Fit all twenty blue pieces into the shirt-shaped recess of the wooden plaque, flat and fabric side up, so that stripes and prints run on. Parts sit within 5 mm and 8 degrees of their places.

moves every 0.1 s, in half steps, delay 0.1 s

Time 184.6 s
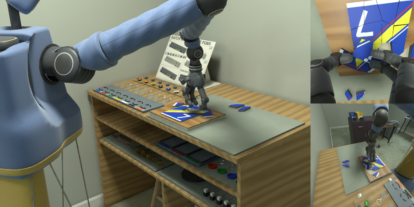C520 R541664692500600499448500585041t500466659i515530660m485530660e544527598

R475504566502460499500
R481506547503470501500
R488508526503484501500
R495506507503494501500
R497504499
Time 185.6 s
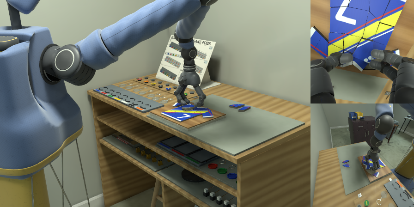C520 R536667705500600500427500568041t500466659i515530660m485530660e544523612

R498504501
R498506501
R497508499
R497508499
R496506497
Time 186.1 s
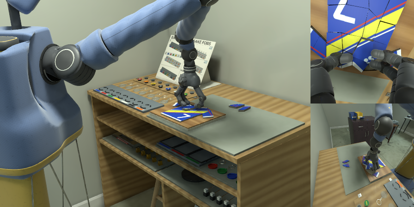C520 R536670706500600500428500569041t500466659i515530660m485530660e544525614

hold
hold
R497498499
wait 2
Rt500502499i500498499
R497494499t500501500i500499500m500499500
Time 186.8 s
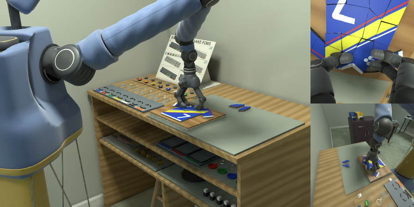C520 R536671705500600500428500569041t500466659i515530660m485530660e544525614

R497490499t500499500i500501500m500501500
R497484499t500497500i500503500m500503500
R503480501500502500500t500496500i500504500m500504500
R513480503500504500500t500499500
R541482506500514500500
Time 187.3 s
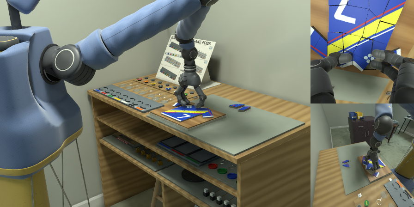C520 R538667706500600500429500570048t500463659i515533661m485533660e544524612

R570486510500522500500t500502500
R596492513500530500500
R608496515502536499500
R614498517502538499500
R614496519502536499500
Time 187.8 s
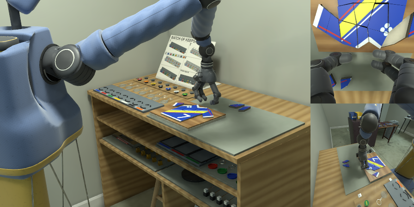C520 R560666709499600501448498585047t500464659i515534661m485533660e545526612

R614498517502536499500
R609502517504534498500
R591510513503530496500
R567516509501522497500
R538520505501514497500
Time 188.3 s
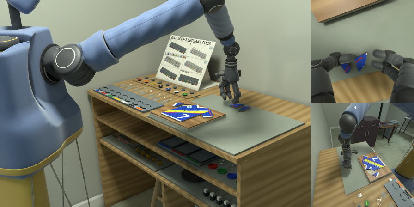C520 R590669714498600503477497597047t500465659i515534661m485533660e548533621

R517522503
R503518501
R497510499
R497504499
hold
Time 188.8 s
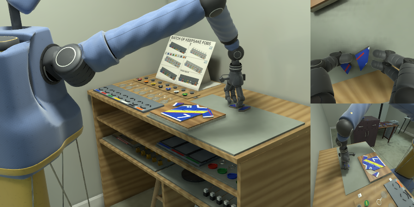C520 R592673714499600503480497598047t500465659i515534661m485533660e549535622

R497496499
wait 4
R496496497
hold
hold
hold
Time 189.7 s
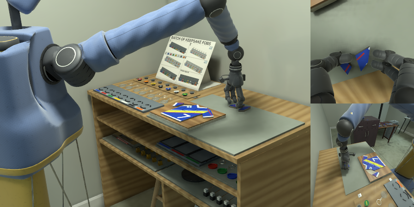C520 R592673714500600503480497598046t500465659i515534661m485533660e549535622

Ri500499499m500499499
R497498499500502500500t500502500i500497499m500497499
Rt500499500i500499500m500499500
R497500499t500502500i500498500m500498500
R497500499t500502499i500498500m500498500
R497502499i500498499
Rt500501500i500501500m500501500
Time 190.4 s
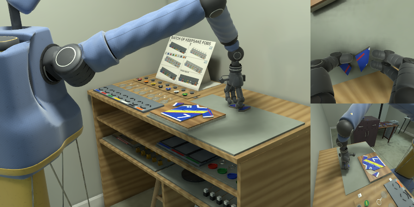C520 R592674714499600503481497598042t500467659i515531660m485531660e549536622

R497498499
R497498499t500499500
hold
R497496499
hold
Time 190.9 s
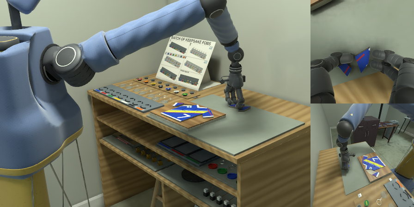C520 R592675714499600503481497598043t500466658i515532660m485532660e549536622

hold
R498496501t500506500i500495500m500495500
hold
Rt500505500i500495500m500495500
Rt500503500i500495500m500495500
Rt500502500i500495500m500495500
Rt500502500i500495500m500495500
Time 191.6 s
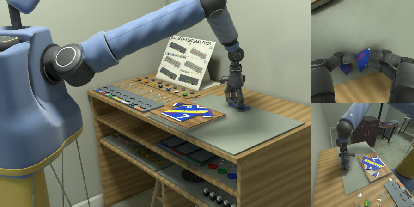C520 R592675714499600503481497598030t500472659i515525660m485525660e549536623

Rt500503500i500495500m500495500
Rt500500499i500499499m500499499
Rt500502498i500498499m500498499
hold
Rt500504499i500497499m500497499
hold
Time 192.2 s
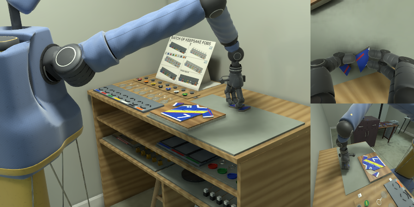C520 R592675714499600503481497598028t500472658i515523660m485523660e549536623

hold
R497482499
R497466499
R496454500500494500500
R488454499500486500500
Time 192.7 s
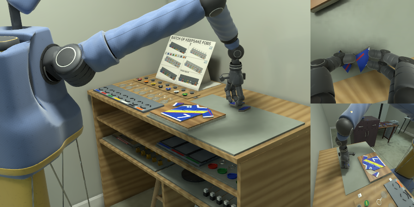C520 R592669714499600503479497598028t500473659i515523660m485523660e548534621

R477462503500466500500
R465472502500444500500
R454484503500426500500
R445492503500414500500
R444494503498410501500
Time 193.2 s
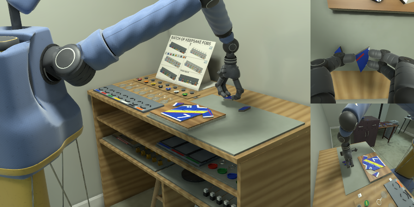C520 R584664715498600503438497578028t500473659i515523660m485523660e545527621

R444496503498410501500
R442496504500408500500
R444496503500408500500
R444496503500408500500
R444496503502410499500
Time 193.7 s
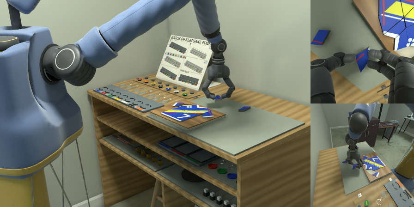C520 R568664716498600500400498496028t500473659i515523660m485523660e537513630

R443496502502410499500e490488512
R444494503502408499500e495494507
R444496503500408500500e503506501
R444496503500410500500e502502504
R444498503501410502500e508510498
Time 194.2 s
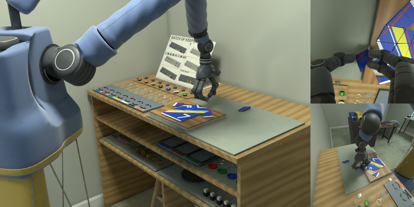C520 R554664717500600499437499423028t500473659i515523660m485523660e534510631

R442496504501408502500e503504501
R443500502501410502500e509514496
R446498504503414501500e507512501
R454502503503428501500e502502508
R465506502500444500500e495496518
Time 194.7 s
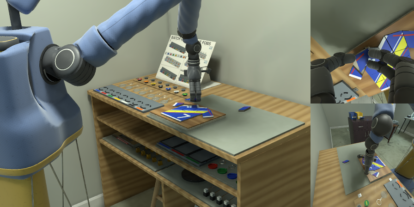C520 R540664719500600500510500401028t500473659i515523660m485523660e534510631

R478508500500466500500
R489508501501484502500
R496506500
R497504499
hold
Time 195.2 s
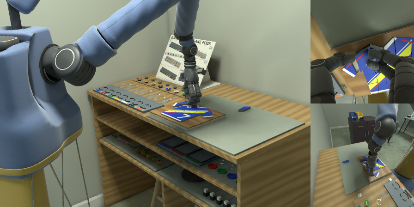C520 R538667719499600500527500404028t500473659i515523660m485523660e534510633

hold
hold
R496498497
R496500497499498498500
R495502498
R496504500
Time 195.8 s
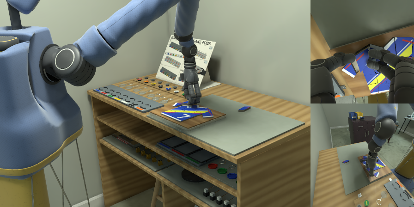C520 R537668719500600500528500404028t500473659i515523660m485523660e534510634

R497508499
R499508498
R499506498502498499500
R501502497502496499500
R503500496
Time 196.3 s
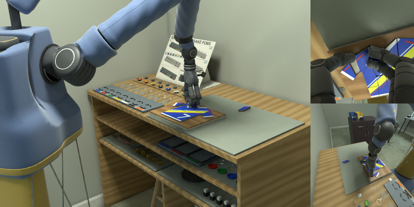C520 R538670719500600500529500404028t500473659i515523660m485523660e535511634

hold
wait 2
Rt500502499i500499500m500499500
R497494499t500501500i500499500m500499500
R497488499t500498500i500502500m500502500
R497484499t500497500i500503500m500503500
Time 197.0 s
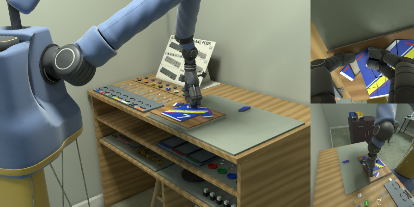C520 R538670719500600500529500404028t500473659i515523660m485523660e535511634

R501482497500498500500t500497500i500504500m500504500
R511480495498496501500t500499500
R539482489498492501500
R566486485499486498500t500501500
R588492479499482498500
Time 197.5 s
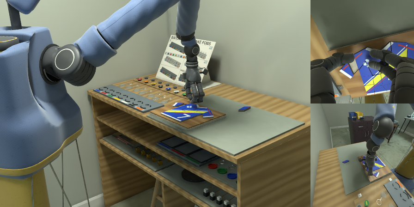C520 R544666717500600499533500406035t500470659i515527660m485527660e534510631

R601496474499478498500
R607498472499476498500
R607496472499476498500
R606496474499478498500
R605496473498478496500
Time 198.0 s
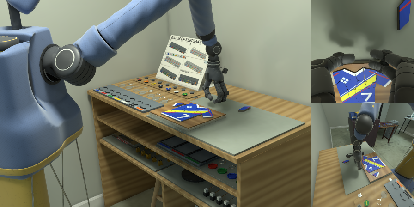C520 R572666710500600499552499415034t500471659i515527660m485527660e535511630

R605498473498478496500
R599502475498478496500
R583508479499482498500
R563516482499486498500
R537520488501492497500
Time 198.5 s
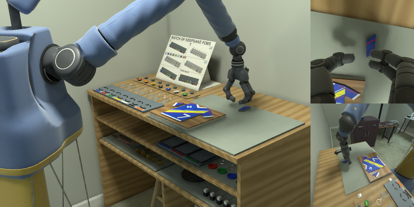C520 R598667704501600497567498426034t500471659i515527660m485527660e537515635

R514522493
R503516496
R497510499
R496502500499500498500
R497498499
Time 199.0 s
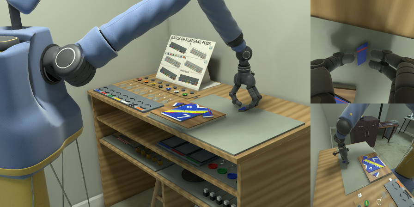C520 R602673703502600498569497428034t500471659i515527660m485527660e539518636

hold
hold
R497504499t500505500i500495500m500495500
R497510499
Rt500505500i500495500m500495500
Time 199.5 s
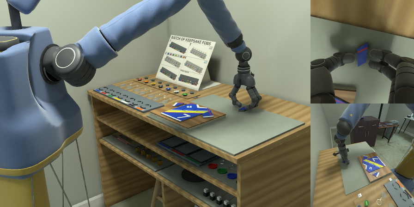C520 R602674703502600497569497428029t500473659i515525660m485525660e539518636

R499498498t500503500i500495500m500495500
Rt500503500i500495500m500495500
Rt500503500i500495500m500495500
Rt500504500i500495500m500495500
R497498499500498500500t500499500i500499500m500495500
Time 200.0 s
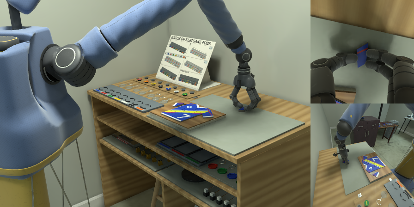C520 R602674703502600497569497428017t500478660i515518661m485518661e539519636

R497498499t500501498i500498498m500498498
Rt500503497i500497498m500498498
hold
Rt500504498i500497499m500497499
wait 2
R497482499
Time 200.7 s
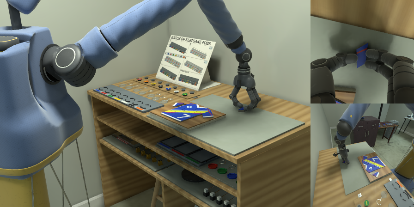C520 R602675703502600497570497428017t500478659i515518660m485517660e539519637

R496466500
R489454501
R479454504500502500500
R452462511e494486487
R419472518500504500500e493484486
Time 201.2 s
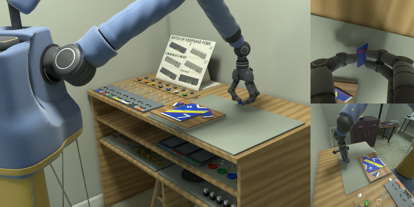C520 R597665704502600498569497428017t500478659i515518660m485517660e536513633

R393484522501506502500e491482491
R376492528501506502500e501498484
R371494528501506502500e511514477
R371496528501506502500e509512487
R371496528501508502500
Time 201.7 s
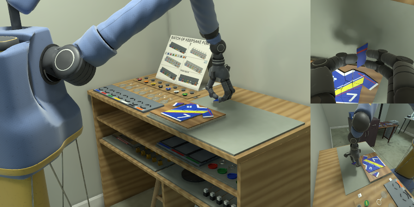C520 R566664711502600499565498424017t500478659i515518660m485517660e535510627

R369496529502508504500
R373498527502506504500
R379500527502506504500e514524511
R397504522e521534510
R423508516502504504500e512524516
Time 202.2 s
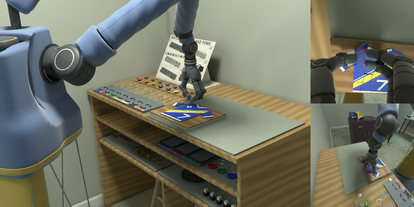C520 R534664719501600500560499420017t500478659i515518660m485517660e535511631

R452508511e506514517
R473508504
R489508501
R497504499
hold
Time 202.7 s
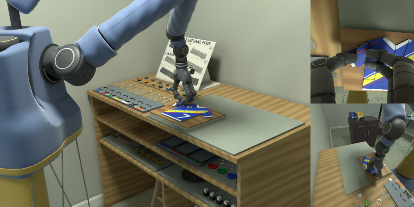C520 R528667720500600500559500420017t500478659i515518660m485517660e536513634

hold
hold
R497498499
R496502497
R496504496
R496506497
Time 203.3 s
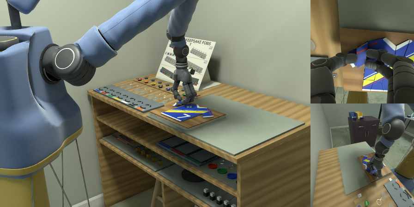C520 R528668720500600500560500420017t500478659i515518660m485517660e536513634

R497506499
R497506499
R496504497
R496502497
R497500499
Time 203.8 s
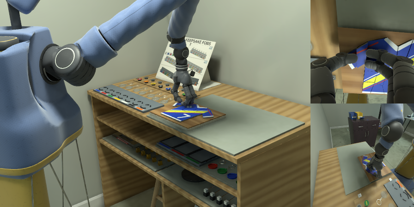C520 R528670720500600500560500420017t500478659i515518660m485517660e537514634

hold
hold
Rt500504499m500496498
hold
Rt500502499i500499500m500498499
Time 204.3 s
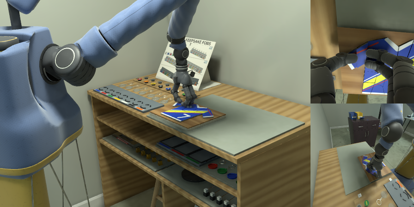C520 R528670720500600500560500420017t500478659i515518660m485517660e537514635

R497496499t500500499i500501500m500501500
R497490499t500498499i500502500m500502500
R497484499t500497500i500503500m500503500
R504474494t500493500i500508500m500509500
R514464488t500486502i500515500m500516500
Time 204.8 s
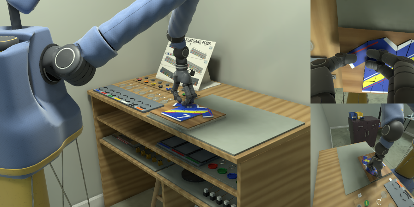C520 R528668719500600500560500420024t500474659i515521660m485521660e536513633

R536452478t500485508i500522512m500522512
R559446466t500476517i500521516m500523517
R582440453t500477514i500526514m500526514
R599436444t500481508m500518506
R610436439i500512503
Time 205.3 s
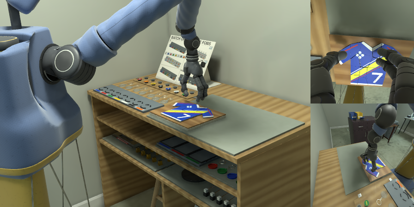C520 R546654709499600501560501420091t500442676i515556677m485556678e535509615

R615438434e494496438
R616446433i500502500m500502500e495498449
R615454434e496498464
R607466440e497498481
R592478447e503504492
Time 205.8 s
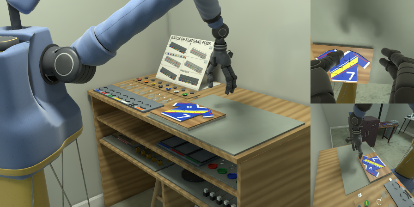C520 R576641693498600501560502420099t500438676i515560678m485560678e533508600

R573488457
R548492471
R527496482
hold
hold
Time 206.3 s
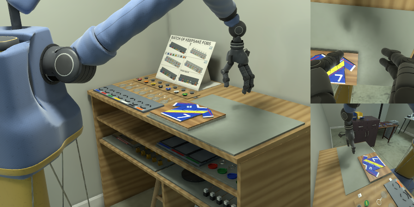C520 R589640686499600501560501420099t500438676i515560678m485560678e534508598

hold
R494502501499506498500t500509500i500491500m500491500
R489508505499514498500t500513500i500488500m500487500
R475510512500532500500i500488500m500488500
R461510521500554500500t500507498i500488492m500488492
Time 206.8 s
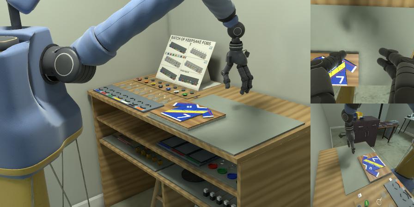C520 R587642686500600500553500415081t500448676i515552678m485551678e534509599

R450512529500572500500t500509491i500488487m500488487
R441514534500580500500t500511485i500489484m500489484
R439516535499582498500t500510487i500496493m500496493e530552503
R441514534497582499500t500503495i500497495m500498495e530552507
R444516532498582501500
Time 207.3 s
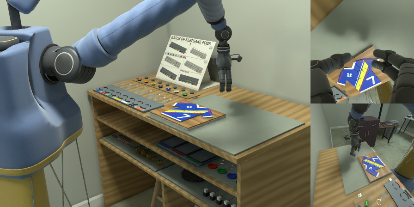C520 R572647696500600499480499402050t500463661i515535662m485535662e541519599

R444516532500582500500t500499500m500499498
R443516533500582500500t500501496i500500499
R442516531499582503500t500501501i500499499m500499499
R443516533499582503500t500500501i500500499m500500499
R443518533501580502500t500501499
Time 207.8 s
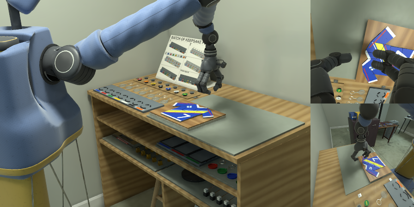C520 R558652705499600498418498443048t500463662i515533660m485534660e544525605

R443516533501580502500i500501500
R442516531501582502500
R443514533501582502500t500500499m500500501e513528522
R443514533502582504500
R444512530502582504500
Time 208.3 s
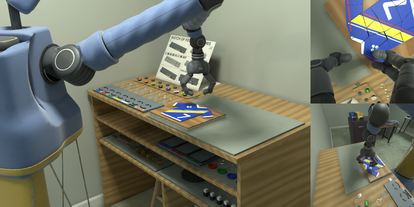C520 R544656713497600500400497507048t500464659i515534660m485534660e546528611

R444512530501582502500
R442512531501582502500
R448516530503574501500
R456522524503560501500e511526521
R470526515501542502500
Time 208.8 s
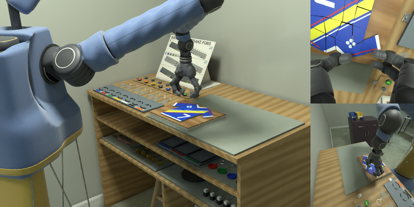C520 R530662722498600503433496574048t500464659i515534660m485534660e547532621

R484524508501522502500
R492518502503508501500
R495514498
R496506497
R497500499
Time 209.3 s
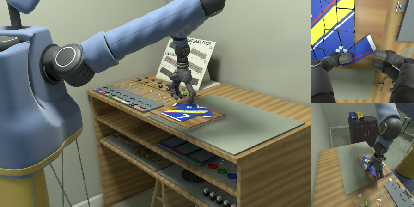C520 R528667723497600504442495581048t500464659i515534660m485534660e548535623

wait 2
Ri500501502m500501501
Rt500497507i500510515m500510514
R497494499t500485517i500512516m500512516
R497488499t500476516i500519512m500519512
R499480498t500480509i500516505m500516505
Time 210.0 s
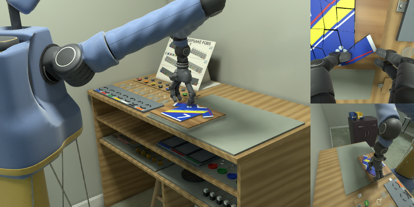C520 R528666724497600504441495581072t500454673i515548676m485549676e548534622

R511474490t500482503i500512502m500512502
R527464482498500501500t500490499i500506501
R548448471497500499500t500498499
R568438462t500501500
R589436449498500496500e502506432
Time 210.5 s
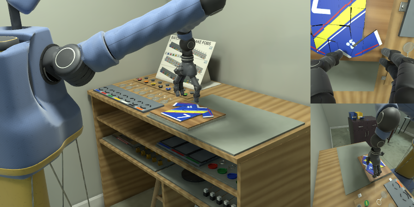C520 R538656718498600503441496581101t500437676i515560678m485560678e548533612

R604436439496500497500e502510432
R615438434e498508438
R617442435496500496500e497506448
R614450437e493496463
R607460440494500496500e480458483
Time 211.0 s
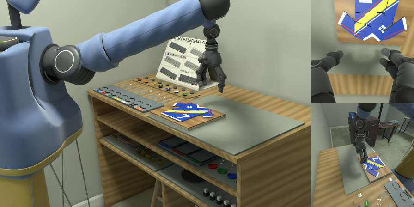C520 R568641701498600502441497581100t500438676i515560678m485560678e547535594

R595472444e468426503
R584480449e469430509
R564488462e483464506
R543494474e491480509
R522496485e495488512
